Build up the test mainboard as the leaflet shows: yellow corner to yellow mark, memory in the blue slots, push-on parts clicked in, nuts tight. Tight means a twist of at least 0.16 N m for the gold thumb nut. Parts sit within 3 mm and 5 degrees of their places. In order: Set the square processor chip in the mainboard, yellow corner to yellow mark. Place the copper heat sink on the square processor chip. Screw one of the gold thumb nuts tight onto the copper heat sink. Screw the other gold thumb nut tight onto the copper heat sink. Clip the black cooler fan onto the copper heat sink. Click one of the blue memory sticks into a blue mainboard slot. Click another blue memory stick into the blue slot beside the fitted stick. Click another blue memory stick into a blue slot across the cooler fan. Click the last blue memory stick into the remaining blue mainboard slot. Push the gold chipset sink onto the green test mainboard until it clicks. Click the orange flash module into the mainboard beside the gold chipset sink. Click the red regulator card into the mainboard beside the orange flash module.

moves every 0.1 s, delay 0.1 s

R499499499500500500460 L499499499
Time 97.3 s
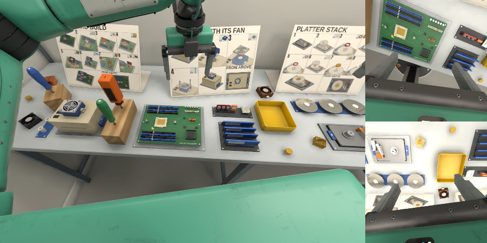C554 R632558332500600500401500487110e650508240 L505569341500600500599500512110e415525319

R499503499500496500460 L493495498
R498510498500489500460 L485489498500499500500
R496520499500480500467 L469486497500498500500
R495530500500471500500 L452487496500497500500
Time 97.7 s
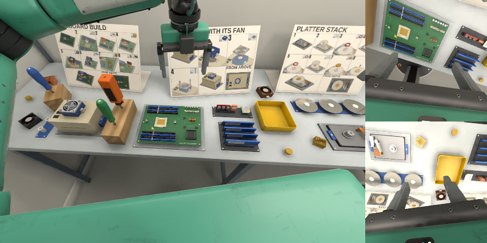C554 R632561332500600500403500476058e651510240 L500566341500600500599500513110e412524318

R491535501500466500500 L441490496500496500500
R488536503501464500500 L437493496500496500500e448503477
R485535505501463500500 L436496495500496500500e449503473
R483534505500463499500 L436497495500496500500
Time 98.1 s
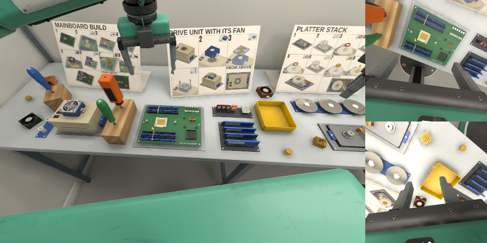C554 R629577333500600500427500431054e656521243 L476563340500600500598500519110e392525310

R479533507500464499500 L436498495500496500500
R477530508500464500500 L436499496500497501500
R475527509500464500500 L438500496500497501500
R475524509500466500500 L442500495500496500500e466505465
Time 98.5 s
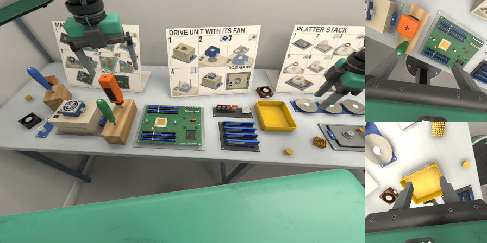C554 R620591337500600500474500403054e660534252 L448562338500600501597500524110e371529296

R475522509501467500500 L443500496500496500500e469496461
R473521509501467500500e493583533 L442500495500497501500e472500462
R470520510500466500500e486574536 L439501495500497501500e473510463
R466519513500464500500e483552536 L437502496499496500500e476513464
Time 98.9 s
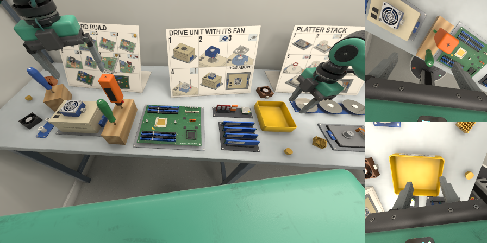C554 R609601342500600500524500403054e660562264 L424563337500600501596500529110e357530279

R465517514501463500500e484530533 L436502495499496500500e479512465
R465515513501463500500e484520531 L436502495500496500500e482512466
R466514512500463500500e484515531 L436502494500496500500
R466514513500463500500e482513532 L437502494500496501500
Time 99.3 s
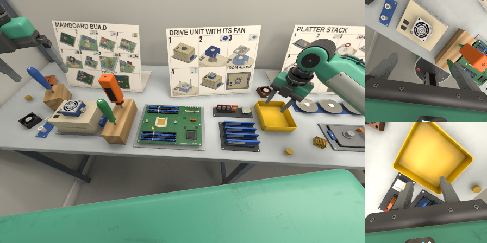C554 R593610348500600500577500436054e652579281 L393564335501600500594499535110e346537259

R466514513501463500500e482511530 L438502495500496501500
R467514513501465500500e481513528 L437502496500496501500
R471512511500469500500e482511525 L438502495500496500500
R478509508500476500500e487505519 L440502495500496500500
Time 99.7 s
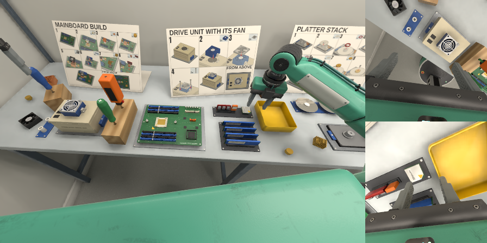C554 R580615354500600500597500477054e646583291 L369565334501600500592500540110e343540251

R485505505501484500500e493498512 L446501495500497501500
R494502502501492500500 L459501496501498501500
L475500498
L489499499500499501500
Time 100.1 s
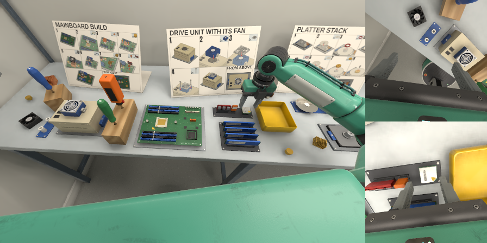C554 R575618356501600500600499498054e642583296 L348566332501600500590499544110e341543245

hold
hold
L501499499
hold
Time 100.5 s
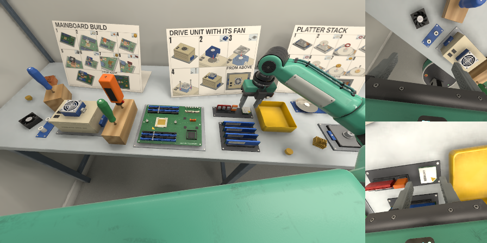C554 R575618356500600500600500497054e642584296 L346566332500600500590500544110e341543245

hold
R501499498 L501498499
L502498498
hold
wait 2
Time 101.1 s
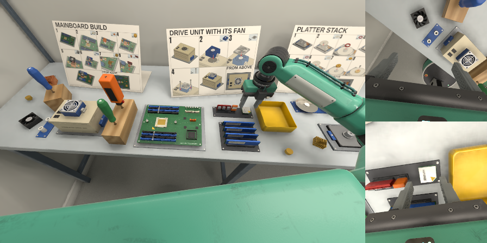C554 R575618356500600500600500497054e643583296 L347566332500600500590500544110e341543244

R503507501500503501500
R504514502500505501500
R504517502500504500500
R503516501500502500500
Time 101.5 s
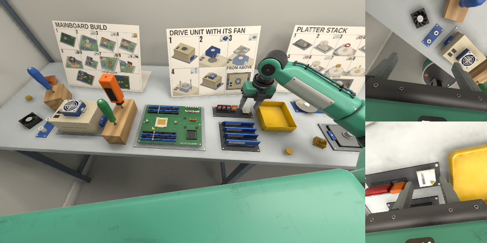C554 R576622356500600500600500493054e643584295 L347566332500600500590500544110e341543244

R501510500500501500500 L500499499
R501503499
hold
R501499499500500500481
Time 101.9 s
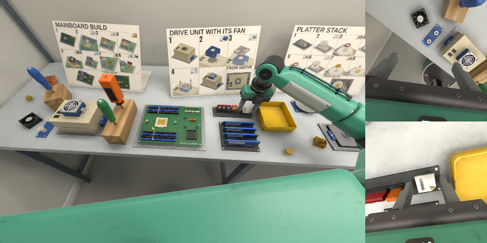C554 R576625357500600500600500491054e643586294 L346566332500600500590500544110e341543244

hold
hold
hold
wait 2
R499489499500503500500
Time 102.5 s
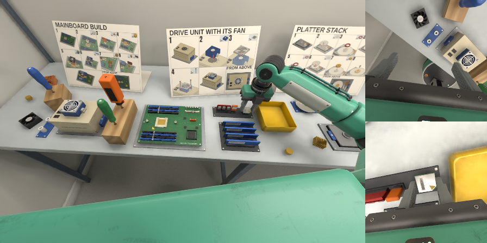C554 R576625357500600500600500491038e643585294 L346566332500600500590500544110e341543244

R496478498500506500500
R485469496501512500500e492491516
R470466494500519500500e489483525
R456472492500522500500e482481533
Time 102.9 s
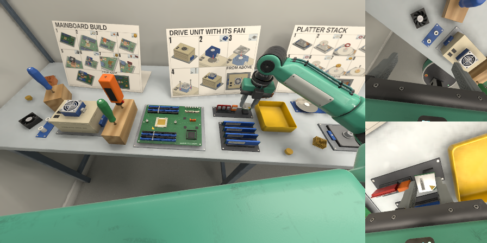C554 R572616356500600500597500478038e642583297 L346566332500600500590500544110e341543244

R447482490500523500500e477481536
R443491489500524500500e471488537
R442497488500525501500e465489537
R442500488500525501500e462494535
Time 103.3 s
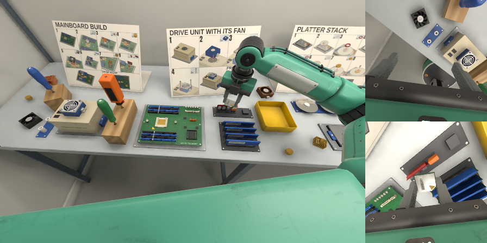C554 R549609352501600500584500445038e632576312 L346566332500600500590500544110e341543244

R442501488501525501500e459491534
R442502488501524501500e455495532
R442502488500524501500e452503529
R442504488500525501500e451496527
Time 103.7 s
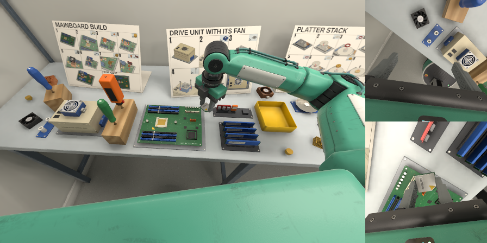C554 R520610346500600501555500416038e609573330 L346566332500600500590500544110e341543244

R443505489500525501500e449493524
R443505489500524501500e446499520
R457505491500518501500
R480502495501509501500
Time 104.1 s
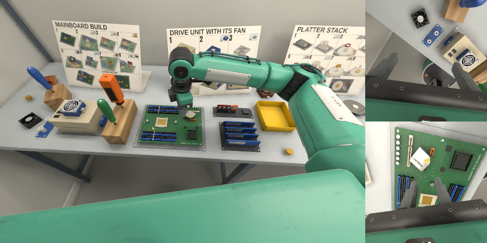C554 R498613342500600500527500404035e592571337 L347566332500600500590500544110e342543244

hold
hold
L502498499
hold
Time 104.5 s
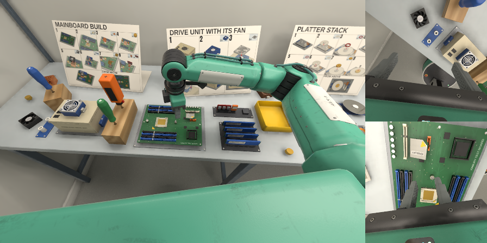C554 R495613342500600501522501402035e587572338 L347566332500600500590500544110e341543244

R501499499500499500519
R504500500498493500500
R508501502496485501500
R511502505493476502500
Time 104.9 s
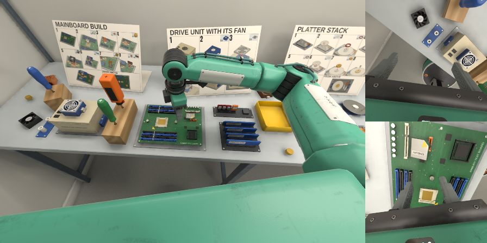C554 R496613342500600499529499404054e587572338 L347566332500600500590500544110e342543244

R513502506492470502500
R513503506491468503500
R514503506491468504500
R514503506491468506500
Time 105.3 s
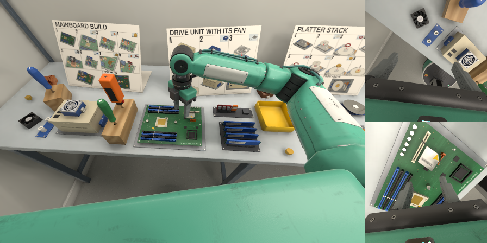C554 R501615345499599486567490427054e591573337 L347566332500600500590500544110e342543244

R514502506492468507500
R514502506492468508500
R514502505492469509500
R512502504492473508500
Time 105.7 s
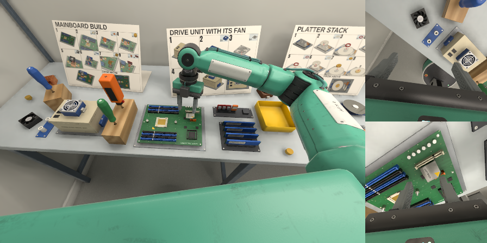C554 R507616348498596473594493467054e595575335 L347566332500600500590500544110e341543244

R510501504494479507500
R506500502497487505500
hold
hold
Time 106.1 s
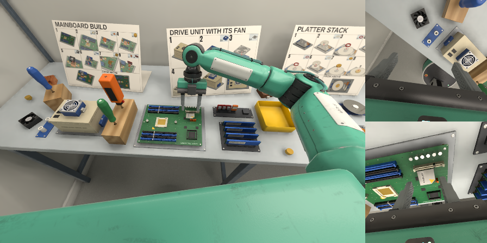C554 R510616349497594465600501494054e596578334 L347566332500600500590500544110e341543244

R501507496
R501514493e502505498
R501517492e501506498
R501514493
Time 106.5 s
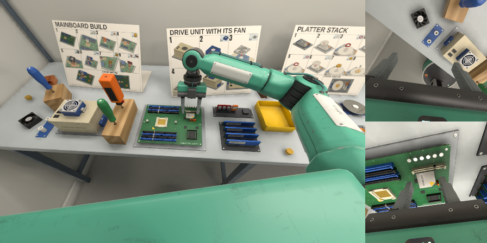C554 R510621348497594465600500493054e597579334 L347566332500600500590500544110e341543244

R500508495
hold
R501500499
R501500499500500500481
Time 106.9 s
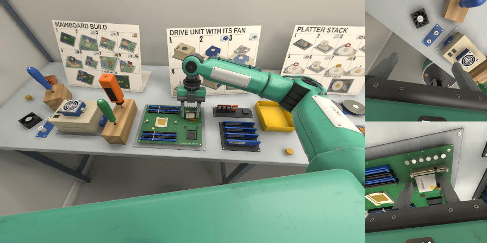C554 R510624346497594465600500493054e597581333 L347566332500600500590500544110e341543244

R501499499
hold
hold
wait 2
R501491499
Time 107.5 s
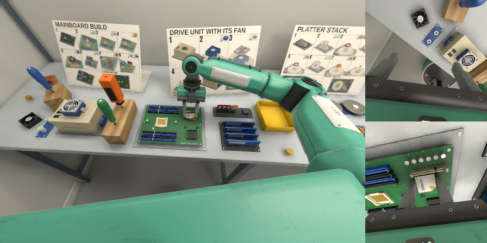C554 R510624346498594465600500493039e597581333 L347566332500600500590500544110e341543244

R501484499500501500500
R500481499502507498500
R499482499503515494500
R492481498505524492500
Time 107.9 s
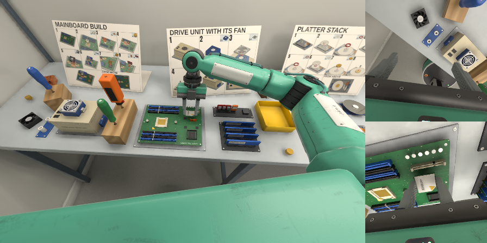C554 R510619346497594466599499489039e598578333 L347566332500600500590500544110e341543244

R484481496507530491500
R477487494507533490500e482487509
R473496492507535491500
R471504492508535492500
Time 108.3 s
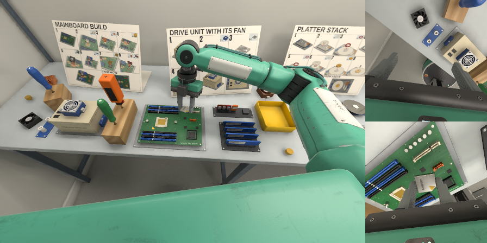C554 R503612345498597475585489449039e593573336 L347566332500600500590500544110e341543244

R472508491508535494500
R473510492507536495500
R473511492507536496500
R474512493508534497500
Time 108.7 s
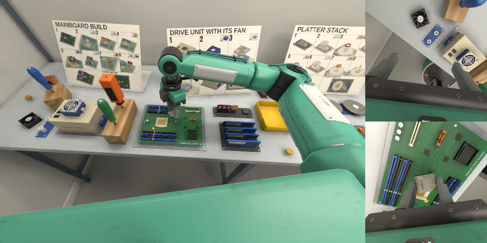C554 R491615342499599487546489412039e582573339 L347566332500600500590500544110e342543244

R476511493507532498500e476503503
R482508494505526499500
R489505496504517500500
R495502498502509500500
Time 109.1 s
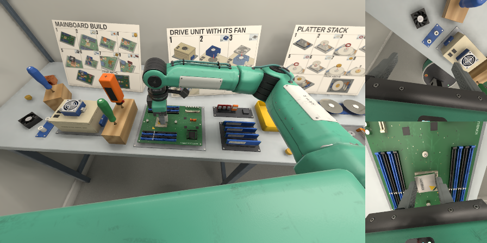C554 R480620339500600497501497400039e572574340 L347566332500600500590500544110e342543244

hold
hold
hold
R501504499500499501500
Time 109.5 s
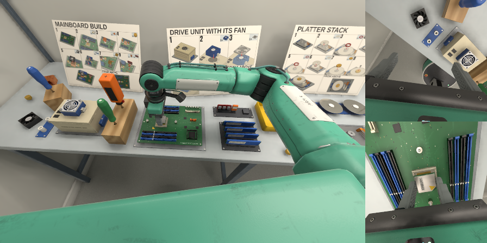C554 R479621339500600499493499400039e571575340 L347566332500600500590500544110e342543244

R501509499
R501510499
R501508499501500501500
R501504499
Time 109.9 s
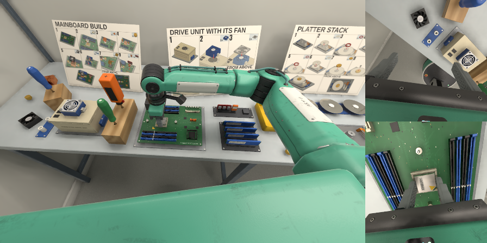C554 R479624339499600499494499400039e571577340 L347566332500600500590500544110e342543244

hold
hold
hold
R501499499500500500510
R501499499500500500508
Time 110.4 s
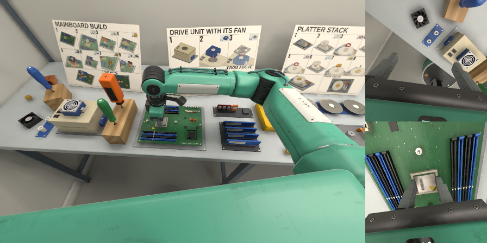C554 R479625339498600500494500400043e571577340 L347566332500600500590500544110e342543244

hold
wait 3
R502498499 L501497499
R502494499e499495500 L501494499e500494502
R501489500e499489500 L502488499e500489502
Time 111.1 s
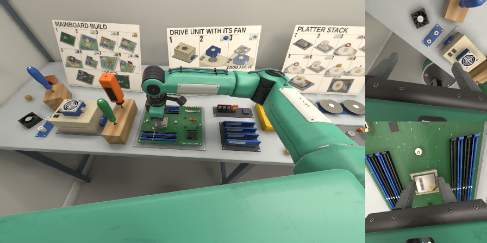C554 R479624339499600500494500400047e572577340 L347565332500600500590500544110e342543244

R501484499e498484500 L502483498e500484502
R501480499e498481500 L501479498e500480502
R501475499e498477500 L501475499e501477503
R501471499e498475501 L502471499e501475504
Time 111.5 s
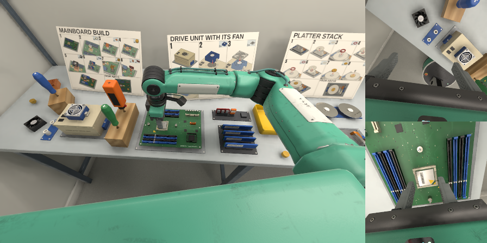C554 R479625339499600500494500400047e572579340 L347565332500600500590500544110e342544244

R501474499e498477501 L502474499e501477504
R501479499e498481500 L501478499e501480503
R501481500e498482500 L501480499e500481503
R501481500e499481500 L501480499e500481502
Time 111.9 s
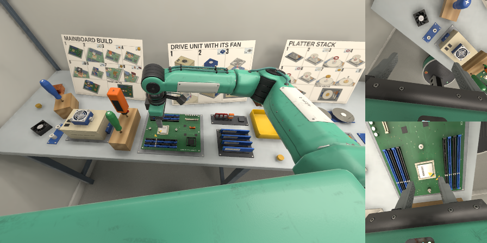C554 R479623339499600500494500400047e571577340 L347564332500600500590500544110e342543245

R501479499e499480500 L501479499e500480502
R501478499e499479500 L501477499e500479502
R501477499e498478500 L502476499e501477502
R501478499e498479500 L502477499e501478502
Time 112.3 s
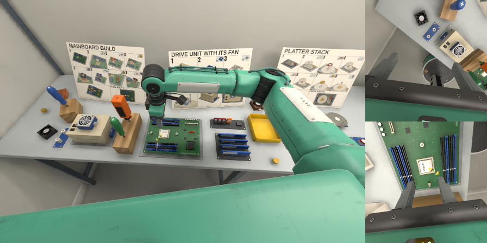C554 R479623339498600500494500400047e572578340 L347564332500600500590500544110e342544245

R501479499e499480500 L501479499e500480502
R501478499e499479500 L501478499e500479502
R502477499e499478500 L501476498e501477502
R502478499e499479500 L502477498e501479502
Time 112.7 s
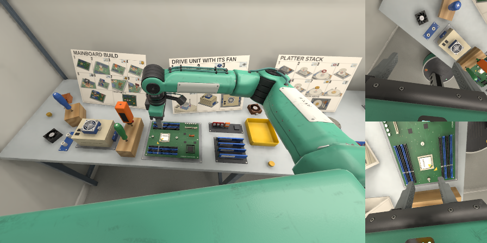C554 R479623339498600500494500400047e572576340 L347564332500600500590500544110e342542244

R501480499e498481500 L502480499e500480502
R501479499e498481500 L502480499e500479503
R501478499e498480500 L501478499e501479503
R501480499e499481500 L501478499e501480503
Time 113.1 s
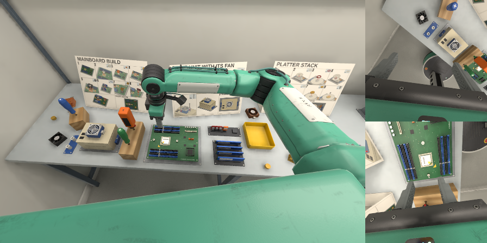C554 R479623339499600500494500400047e572578340 L347564332500600500590500544110e342543244

R501483499e499482500 L502481499e500481502
R502487499e499484499 L502486499e500482501
R502491499e499490499 L501492498e501489501
R501496499 L501496498
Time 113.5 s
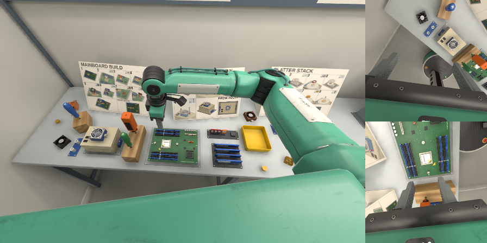C554 R479625339499600500494500400047e572578340 L347566332500600500590500544110e342544244

hold
L502498500
hold
hold
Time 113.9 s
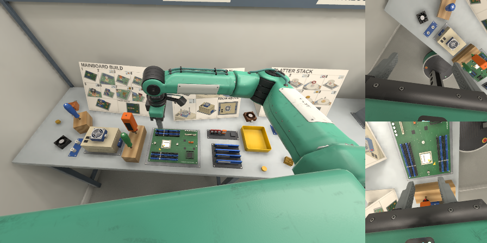C554 R479625339499600500494500400047e572577339 L347566332500600500590500544110e342543244

B500502498
B501508489
B503518474
B504529459
